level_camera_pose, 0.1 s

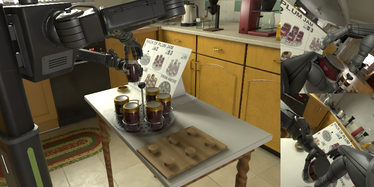R -62 302 1140, 0 100 0, 44 0 90, 77, tips 13 -6 104, 18 84 105, 3 84 106, -11 84 102, -24 83 89. L -58 356 1127, 16 18 -97, -99 1 -16, 54, tips 12 -4 104, 17 -70 105, 3 -71 105, -12 -73 102, -24 -75 91. Base. Camera 532, -3 39 92, 100 7 0
R484575535500600500544500590077t500500500i500500500m500500500r500500500l500500500 L485589532516518403401501484054t500500500i500500500m500500500r500500500l500500500 B500500500

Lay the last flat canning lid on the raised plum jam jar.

R484566535500600500544500590080t500498500i500502500m500502500r500502500l500502499 L485589532516519403401501484039t502457490i499526494m500515497r500508499l501504501
